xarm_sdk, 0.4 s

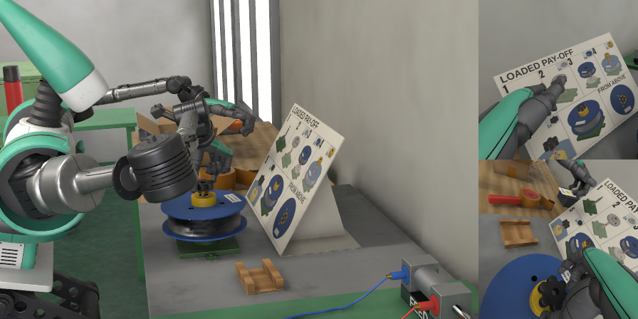R 433 -2 155, -12 13 -98, 72 70 0, 43, tips 15 7 124, 15 86 125, 6 43 74, -10 40 66, -21 39 59. L 554 207 195, 11 -48 -87, -92 29 -27, 0, tips 64 -96 80, 23 -80 105, 5 -84 111, -14 -78 106, -32 -69 91. Base. Camera 149 -1483 629, 23 93 -27, 97 -25 -4
right.set_servo_cartesian([432.9, -2.5, 154.8, 179.8, -10.2, 134.2])
right.set_gripper_position(379)
right.move_thumb(15.2, 6.9, 124.3)
right.move_index(14.7, 86.1, 125.5)
right.move_middle(6.2, 43.3, 73.7)
right.move_ring(-9.9, 40.3, 65.9)
right.move_little(-21.3, 39.4, 59.3)
left.set_servo_cartesian([554.2, 207.0, 195.2, -162.5, -24.1, -114.8])
left.set_gripper_position(0)
left.move_thumb(64.2, -95.5, 80.1)
left.move_index(22.5, -79.8, 104.5)
left.move_middle(4.7, -83.8, 111.5)
left.move_ring(-13.6, -77.9, 105.7)
left.move_little(-31.9, -68.7, 90.8)
base.move(0.0, 0.0, 0.0)

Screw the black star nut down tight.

right.set_servo_cartesian([432.4, -1.4, 156.2, 179.4, 0.7, 134.0])
right.set_gripper_position(380)
right.move_thumb(14.7, 6.3, 124.4)
right.move_middle(6.3, 43.3, 73.8)
right.move_ring(-10.0, 40.4, 65.5)
right.move_little(-20.9, 39.4, 59.7)
left.set_servo_cartesian([554.4, 207.1, 194.9, -162.5, -24.2, -114.8])
left.move_thumb(64.3, -95.5, 80.1)
left.move_index(22.5, -79.9, 104.6)
left.move_middle(4.6, -83.9, 111.5)
left.move_ring(-13.6, -77.8, 105.2)
left.move_little(-31.9, -68.8, 90.7)
base.move(0.1, 0.0, 0.0)
